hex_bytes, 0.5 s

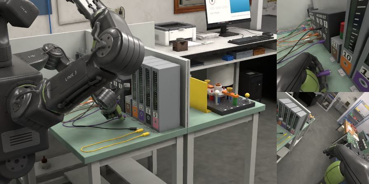R -87 270 1193, 0 100 0, 85 0 53, 96, tips 15 -12 123, 21 106 124, 4 106 125, -13 107 122, -28 104 102. L -95 695 1732, 43 86 28, 46 6 -89, 1, tips 18 -35 106, 18 -58 108, 6 -44 67, -10 -40 59, -21 -40 54. Base. Camera 710, -1 31 95, 100 3 0

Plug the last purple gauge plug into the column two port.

7F9806802800800800000800800800800800800800800800800800800800800800972AE973C7F17C372AFFF8008008008008008008017F27D57F57EB7E57F97ED7D9800800800
